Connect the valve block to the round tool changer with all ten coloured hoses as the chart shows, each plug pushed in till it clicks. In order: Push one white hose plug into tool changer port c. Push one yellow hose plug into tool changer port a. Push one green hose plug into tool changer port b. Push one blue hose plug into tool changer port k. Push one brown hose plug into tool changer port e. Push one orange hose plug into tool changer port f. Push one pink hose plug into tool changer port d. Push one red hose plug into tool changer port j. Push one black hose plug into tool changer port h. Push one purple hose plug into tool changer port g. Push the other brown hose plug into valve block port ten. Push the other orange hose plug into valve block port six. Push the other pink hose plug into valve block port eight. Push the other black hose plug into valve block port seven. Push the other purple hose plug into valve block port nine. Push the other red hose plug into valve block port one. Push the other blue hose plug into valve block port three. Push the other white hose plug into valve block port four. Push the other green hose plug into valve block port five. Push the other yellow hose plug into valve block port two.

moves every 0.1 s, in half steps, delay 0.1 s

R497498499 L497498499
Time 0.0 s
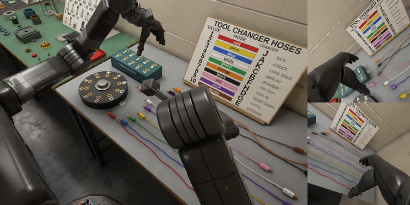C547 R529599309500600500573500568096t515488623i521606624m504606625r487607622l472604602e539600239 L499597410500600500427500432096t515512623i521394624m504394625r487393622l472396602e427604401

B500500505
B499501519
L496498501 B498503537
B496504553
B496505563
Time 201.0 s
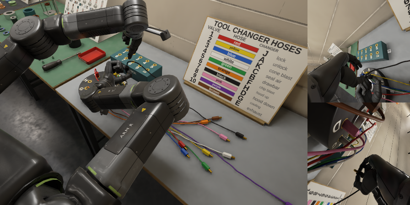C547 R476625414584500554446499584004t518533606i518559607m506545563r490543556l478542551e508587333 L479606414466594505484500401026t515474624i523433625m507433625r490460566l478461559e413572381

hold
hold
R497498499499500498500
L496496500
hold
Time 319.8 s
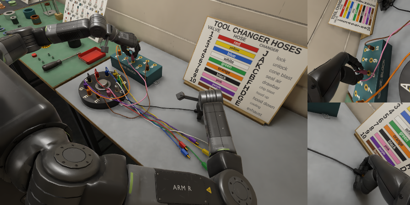C547 R551663385500600500527499596007t517531607i518561608m506543574r490540566l479539560e540613283 L475635456509593536401512494006t514466624i525443626m506446625r490457555l478458551e370601429

Rt501506497i501495497m500500497r500500497l500500497 L497506497
Rt501508496i502492496l501500497 Lt503485495i497510496m500506497
R498498501i501493497m500500497r500500497 Lt503484495i497511497m500507497
Rt500509497i501492498m500500497r500500497l501501497 Lt503482494i497512496m500508496
Rm500500497
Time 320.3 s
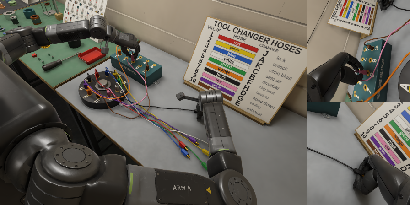C547 R551664385500600500527500596004t518533605i519559606m506544571r490540563l479539557e540613283 L475635455510593536401513494006t514466624i525443626m506447625r490457555l478458551e370600429

Rm500500497r500500497
Rt501509496m500500497r500500497l500500498
hold
Ri501492496m500500497r500501497l500500498 L499504498
L497508499
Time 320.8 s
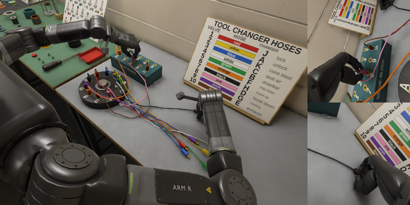C547 R551663385500600500527500596003t517533606i518558607m507544566r490540558l479540553e540613283 L475636455510593536401513494005t514466624i525444626m507447625r490457555l478458551e370600429

L497514499
Rm500501498r500501499l500501499 L496518500
L496522500
L496526500
Rt501509495r499501499l500501499 L496528500
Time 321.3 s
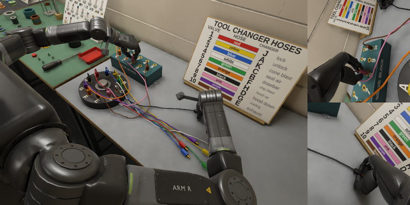C547 R551663385500600501527499596004t517533607i518558607m507545563r490542557l478541551e540613283 L475637455510593536401513494005t513466624i525444626m507447625r490457555l478458551e369601428

L496528501
hold
hold
L496520501
L496516501
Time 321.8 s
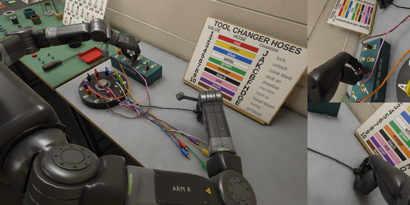C547 R551663385500600501527499596004t518533606i518558607m507545563r490542556l478542551e540613283 L475638455511593536401514494005t513466624i525444626m507447625r490457555l478458551e369602428

L496512501
L496508500
L496506500
hold
hold
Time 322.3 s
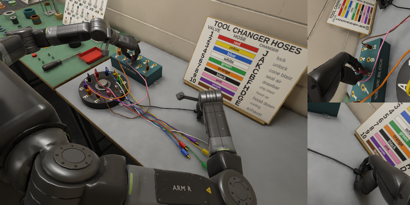C547 R551663385500600500527499596004t518533606i518558607m507545563r490542556l478542551e540613283 L475638455510593536401513494005t513466624i525444626m507447625r490457555l478458551e369601428

L498498501
L498490501
hold
L497490499t503486496i497509497m499505498
Lt503484495i497510496m499506497
L497492499t503483495i497511496m499507497
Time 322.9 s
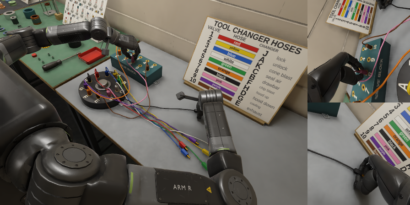C547 R551663385500600500527500596004t518533606i518558607m507545563r490542556l478542551e540613283 L475637456509593535401512494006t514466625i525443627m506447625r490457555l478458551e369601428

Lt503481493i497513495m499508496
hold
hold
R497490499 L499496498t502483494i497511496m500505497r499501501l500500501
R494480500 L499500498t501493497i498502498m500497499r500502504l500500503
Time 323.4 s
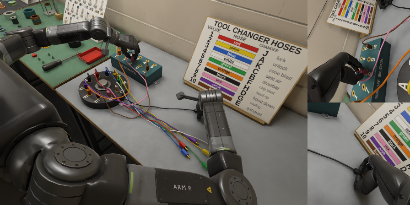C547 R551663385500600500527500596004t518533606i518558607m507545563r490542556l478542551e540613283 L475637456509593536401512494004t515466624i525443627m506449624r490457556l478458551e369601428

R488470503 Lt501504500i500492500m500487501r500502507l501502506
R483464505 Lt500508500i500492499m500484502l501502507
R471450509501502502500t500509495i501493497r500501500 L499500496t500509500i500490499m500486501r500501503
R458440514505504507500 Lt500508500i499495499m500494500r500500502l500501503
R454446520511508517500 Lm500499500r500500502
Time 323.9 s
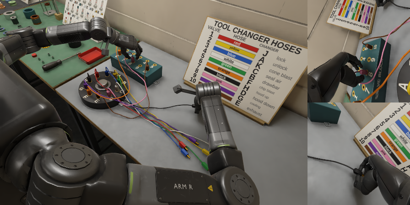C547 R546653387499600502529499596004t517533606i518559607m507545563r490543556l478542551e541610285 L475638456509593536401512494026t515474624i525433625m506432625r490459563l478460559e369601428

R460460523519510525500 L497498499t500504500r500500502
R467470524523512530500 L497488499r500500502
R468474523523514532500 L499474498t500501500
R467474524523514532500 L499450498r500501501
R467474524523514532500 L499434496500502500500t500500501
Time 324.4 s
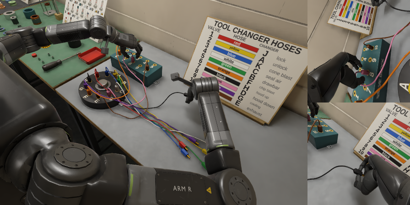C547 R535645395474594522541490591003t517533606i518559607m507545563r490543556l478542551e539614284 L475632455509593536401512494029t515476624i524432625m506433625r490460566l478461559e370600429

R467474524523512532500 L501426491500510500500t500499501
R467476524523512530500e490518497 L503434481501520502500t499499501
R465476525523514530500 L509442473501530504500
R467474524523514532500 L513454467501538504500t499499500
R466476522523514532500 L514462464502540506500t500499499
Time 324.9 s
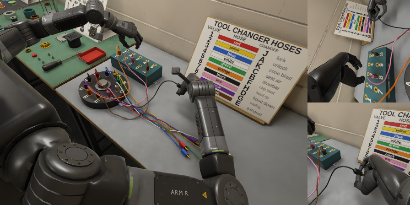C547 R527639402457580541553485584003t517533606i518559607m507545563r490543556l478542551e537619283 L477619451514593534401510512027t515475625i524432625m506433625r490460566l478461559e372593430

R467476524523514532500 L514464464502542506500
R465478525523514532500 L513462462501542504500
R465478525523514530500 L513464462501542504500
R464478523523514530500 L511462463501540504500
R462476524525514531500 L513462462502542506500
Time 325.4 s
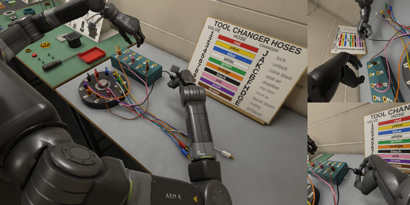C547 R518632409444555562567486573003t517533606i518559607m507545563r490543556l478542551e530628285 L481609441523593529413506549027t515474624i524432625m506433625r490460566l478461559e377590431

R463478526525514531500 L514462464502542506500
R463478526523514532500 L516462464502542506500e544478502
R463478526523514532500 L514464464501540504500e541476501
R463478526523514530500 L515466462501540504500
R463478526523514530500 L523470454501540504500
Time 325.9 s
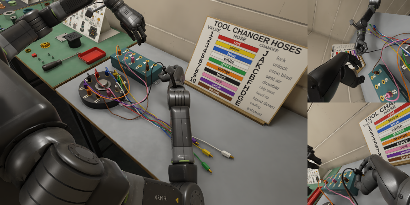C547 R510627416441528576577491563003t517533606i518559607m507545563r490543556l478542551e516642290 L484602433528593523432502574027t515474624i524432625m506433625r490460566l478461559e387585431

R463478526523514530500 L534478445502536506500
R468480522522512528500 L547494440501524504500
R471482518519510525500 L554508440
R479488513514508518500 L546514454
R486490508508506510500 L529510469
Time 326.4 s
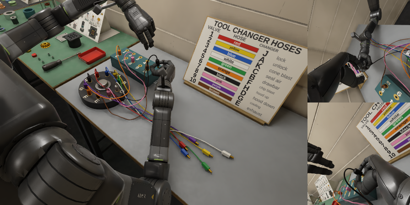C547 R503622422445503584584499555003t517533606i518559607m507545563r490543556l478542551e497652297 L495601420529594518447500585027t515474624i524432625m506433625r490460566l478461559e401584429

R493494503504504505500 L513504484
hold
hold
Rt502509496i502491496
hold
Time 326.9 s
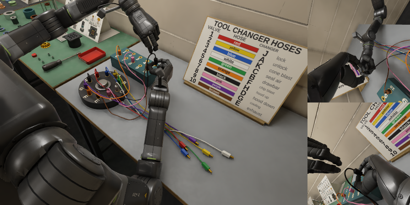C547 R502621422447500585585500553003t517533606i518559607m507545563r490543556l478542551e494653298 L497602419529594518446500584027t515474624i524432625m506433625r490460566l478461559e402585429

hold
hold
hold
hold
L504506499
L509514496
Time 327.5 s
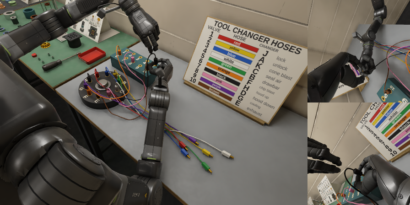C547 R502621422447500585585500553004t517533607i519558607m507545563r490543556l478542551e494653298 L497602419529594518446500584027t515474624i524432625m506433625r490460566l478461559e402585429

L517528493
L521534494
R500498496 L520536496e511512496
L516530498500502500500
L509526501
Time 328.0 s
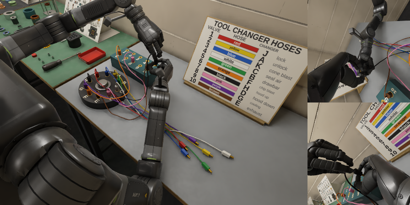C547 R502621422447500585585500553004t517533607i519558607m507545563r490543556l478542551e494653298 L501610418529594518447500585027t515474624i524432625m506433625r490460566l478461559e405588427

L507524501
L506522504
L505516502
L503510501
hold
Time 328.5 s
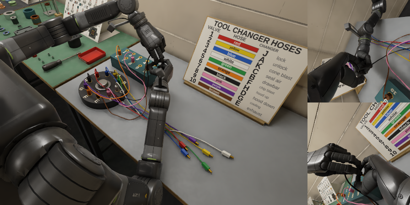C547 R502621422447500585585500553004t517533607i519558607m507545563r490543556l478542551e494653298 L503615419529594518447500585027t515474624i524432625m506433625r490460566l478461559e406591427

hold
Lt500498500i500502500m500503500
Lt500496500i500504500m500505500
hold
Lt500496500i500504500m500505500
Lt500497500i500504500m500505500
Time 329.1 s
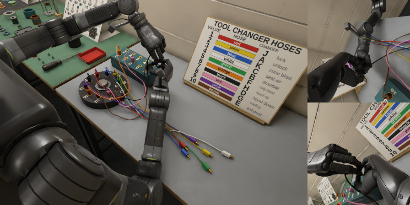C547 R502621422447500585585500553004t517533607i519558607m507545563r490543556l478542551e494653298 L503615419529594518447500585017t515470624i524437625m506439625r490460566l478461559e406591427

Lt500497500i500504500m500505500
Lt500497500i500504500m500505500
Lt500496500i500504500m500505500
Lt500501500i500505500m500505500
Lt500497499i499501499m500501499
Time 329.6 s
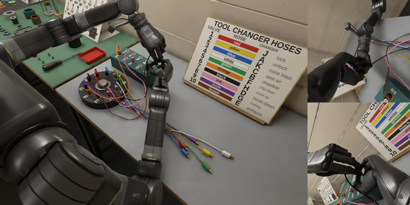C547 R502621422447500585585500553004t517533607i519558607m507545563r490543556l478542551e494653298 L503615419529594518447500585010t515468625i524442626m506444626r490460566l478461559e406591427

Lt501490497i499503498m500503497r500499498l501500499
R499498498 Lt501483494i498505497m500505496r500500497l501500497
Lt501483495i499507498m500507497r500500497
Lr500500497l501500497
Li499508498m499507497r500500497l501499498
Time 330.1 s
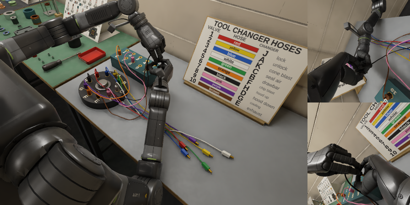C547 R502621422447500585585500553004t517533607i519558607m507545563r490543556l478542551e494653298 L503615419529594518447500585007t515465624i524441625m507444625r490460562l479461556e406591427

Lt502486495i498508497m499508496r500500497l501499498
Lr500500497l500500498
hold
Lr500499497l500500498
hold
L500496496
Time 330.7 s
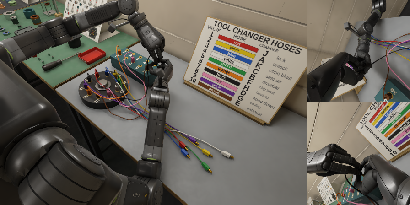C547 R502621422447500585585500553004t517533607i519558607m507545563r490543556l478542551e494653298 L503615419529594518447500585007t515465624i524442625m506445625r491459557l479460552e406591427

Lr499499499l500499499
hold
hold
Ri501491496 Lt502485495m499507497r500498499l500499499
Rt501504499i500496498m500500502r500499502l500499501
Rt500496500i499506500m500499507r500497504l501498505
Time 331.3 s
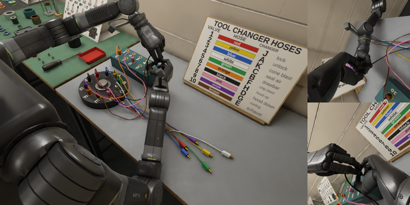C547 R502621422447500585585500553004t517533607i519558607m507545563r490543556l478542551e494653298 L503615419529594518447500585007t515466624i524442625m506445625r490457556l478459551e406591427

Rt499491500i498513500r500498508l500499506
Rt499489500i498514501m500500506r500499505l501498507
Rm500500506
Ri499503500r500500502
Rt500498499
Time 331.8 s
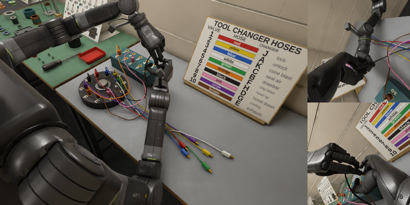C547 R502621422447500585585500553022t517522607i517573608m507543574r490541564l479539559e494653298 L503615419529594518447500585007t515466624i524442625m505446625r490457556l478458551e406591427

Rr500500502
Rr500500502
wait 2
Lt501485495m500505497
hold
L499496498
R504498490t500500501 L499488498
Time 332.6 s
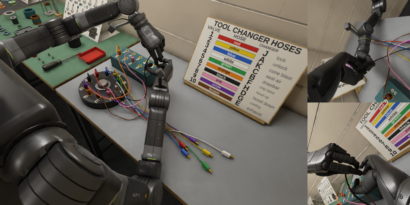C547 R502621422447500585585500553023t517521606i517573607m507544575r490540566l479539559e494653298 L503615419529594518447500585007t515465624i524441625m505446624r490457556l478458551e406591427

R511500478 L499478498
R522502463 L499466498500498500500
R528502452499500498500 L496462501500496500500
R533502444495498493500 L487468512501490502500
R531502442489496489500e560478439 L477482524499482503500
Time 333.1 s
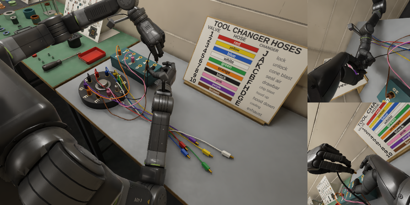C547 R507622415447501585585500553022t517521607i517573607m507544575r490540566l479539559e499653289 L503609419529594518446500584007t515465624i524441625m505445624r490457556l478458551e406587427

R529504443480496482500e569468442 L465496537498472501500
R525502445473496476500e570462448 L458504547498466501500
R525500445470494473500e571456452 L452508552496462501500
R525500445468494474500e568450455 L452508553496462501500
R527500444468494474500 L452510553497462503500
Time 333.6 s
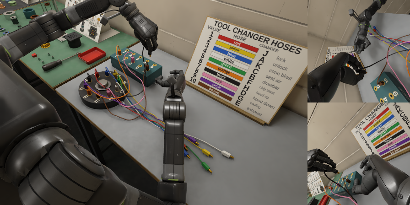C547 R514624400446530579582496557022t517521607i517573607m507544575r490540566l479539559e516643276 L493610432521595524424501565007t515465624i524441625m505445624r490457556l478458551e394588430

R525502445470494473500 L452508553499462503500e449494507
R525502445470494473500 L451508556499460503500e447494506
R524502447470494473500 L451506556498460501500e452498504
R524502447468494474500 L453508555496460501500e458500502
R524500447468494474500 L453508555496462501500t500486495m500505498e460496501
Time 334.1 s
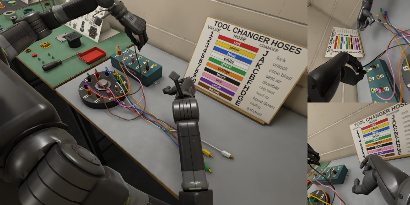C547 R520626387452557567579494562022t517521607i517573607m507544575r490540566l479539559e528630266 L482612444512596527408500539007t515465624i524441625m505445624r490457556l478458551e382587432

R523502445468494474500 L453510555499462503500
R522504446471494475500 L452508553499462503500
R523504445470494473500 L452508553499460503500
R524502447470494473500 L455514550498462501500
R523502450468494474500 L462532541498470501500
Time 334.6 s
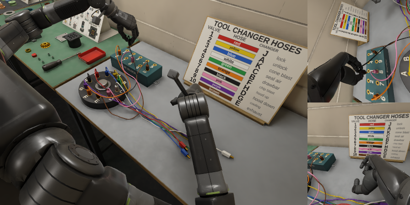C547 R528629372467583544574494567022t517521607i517573607m507544575r490540566l479539559e535618260 L470615459500596527400499504007t515465624i524441625m505445625r490457556l478458551e373587431

R522504448468494474500 L473550528498480501500
R522504448468494474500 L484562513501490502500
R522506446468494474500 L492564501501496502500
R522506448471494475500 L497550497
R522506448471494475500 L499534496
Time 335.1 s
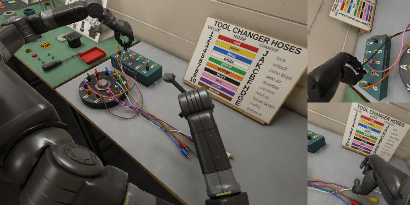C547 R533631360483596521570496571022t517521607i517573607m507544575r490540566l479539559e538609257 L466628463496597526400498494007t515465624i524441625m505445625r490457556l478458551e369592430

R520506453473494476500 L499516498
R514504460477496479500
R510504472483498485500 L497498499
R506500483488498492500
R503500490494498496500
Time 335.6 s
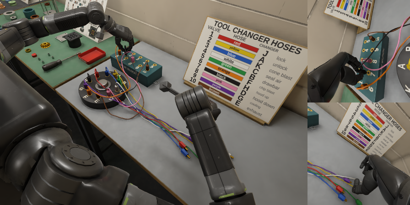C547 R539632349500600501567499574022t517521607i517573607m507544575r490540566l479539559e539606256 L466632463496596526400498494007t515465624i524441625m505445625r490457556l478458551e369593430

hold
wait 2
Ri500501502
Rt501495508i500508511m499501511
Rt502484516i502520517m498513533
Rt500474516i503528513m499544547
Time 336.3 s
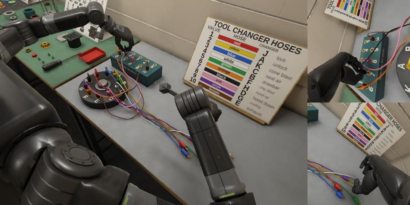C547 R539633349500600500566500575028t517518612i516578615m506543581r490540566l479539559e539606256 L466632463496597526400498494007t515465624i524441625m505445625r490457556l478458551e369593430

Rt498474508i505523505m501557537
Ri506511500m502548516
Rt498493499i504503500m501524502
Rt499497499m500509499
Ri501500500
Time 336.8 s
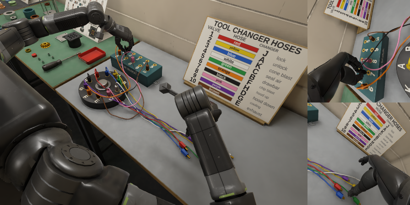C547 R539633349500600500566500575096t515489623i523604625m506605625r490540566l479539559e539606256 L466631463496597526400498494007t515465624i524441625m505445625r490457556l478458551e369593430

Rt500506501i501495501m500494500 L497498499499500496500
Rt500512501i500490500m500487500 L496500501498500494500
Rt500515501i500490500m500488500 L494504502494500490500
Rt500512500i500493499m500488500 L491510504492500486500
Rt499511500i500493499m500488500 L491510504491500484500
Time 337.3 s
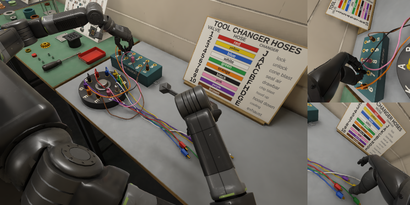C547 R539633349500600500566500575076t516502625i523593626m506593625r490540566l479539559e539606256 L466632463501597523400503494007t515465624i524441625m505445625r490457556l478458551e366595429

Rt499513500i500489500m500488500 L493510503496500489500
Rt500513500i500489500m500488500 L497506503497500493500i498509497
Rt500511500i500488500m500488500 L501508502
Rt500509500i500488500m500488500 L503508501e503496501
Rt500509500i500488500m500488500 L501510497
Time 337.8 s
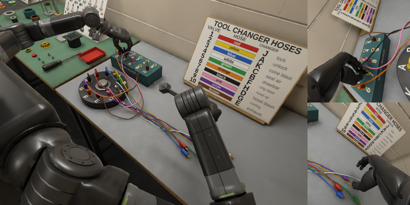C547 R539633349500600500566500575042t515519625i523577626m506574625r490540566l479539559e539606256 L465635464508598520401510494007t515465624i523441625m505445625r490457556l478458551e364596429

Rt500510500i500488500m500490500 L497508497
Rt500509500i500494500m500495500 L497508497
Rt500504500i500494500m500497500
Rt500501499i500498499
Rt501506498i500495499m500495499r500500498l500501499
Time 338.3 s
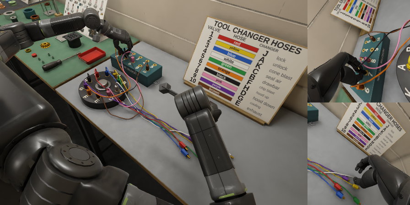C547 R539633349500600500566500575018t515531625i524563626m506563625r490540566l479539559e539606256 L465636464509598520401510494007t514465623i523441625m505445625r490457556l478458551e364596429

Rt500503499i500498499m500499499r500500499l500501500
Rt501507499i500497500m500498499r500500499l500501499
Rt501510497i499495499m500497498r500500497l501500497
Rt501510497m500496498l501501497
Rt499494502i500503501m500503502r500500502l500500502
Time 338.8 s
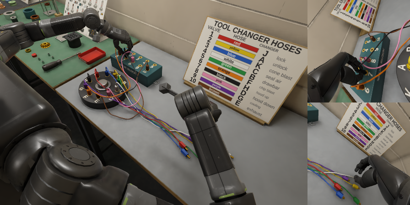C547 R539633349500600500566500575003t516540622i523558624m506558623r490540563l479540557e539606256 L465636464509598520401510494007t514465623i523441625m505445625r490457556l478458551e364596429

Rm500504502r500500502l500499503
Rr500500502
Rr500500501
R498502501 L499504498
R498510501 L499508498
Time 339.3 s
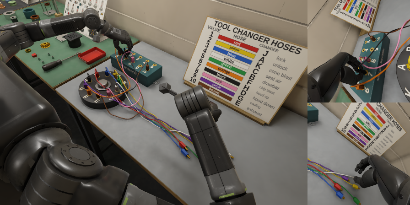C547 R539633349500600500566500575014t515532625i523562626m506561625r490540566l479539559e539606256 L465636464508598520401510494007t514465623i523441625m505445625r490457556l478458551e364596429

R499524498 L499512498
R499538498 L497516499
R500550500 L497520499
R500556500 L498526501
R500550500 L498528501499500503500
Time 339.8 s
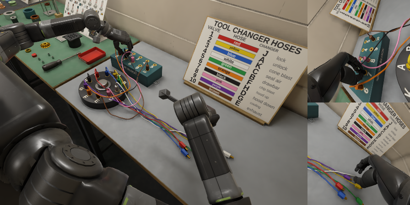C547 R539641349500600500566500575015t515532625i523562626m506562625r490540566l479539559e537608254 L465637464509597520401510494006t514464623i523441625m505445625r490457556l478458551e364597428

R501534502 L498530501
R499518503 L496524501
R499508503 L496524501t503487496i499510496
L496520501t503486496i499508498m500507497
L496514501
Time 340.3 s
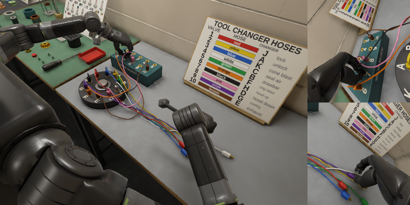C547 R539648349500600500566499575015t515532625i523562626m506562625r490540566l479539559e537610253 L465639464509597521401511494006t513464623i524442625m505445625r490457556l478458551e364598428

L496510501
L496506501
L496504500
hold
hold
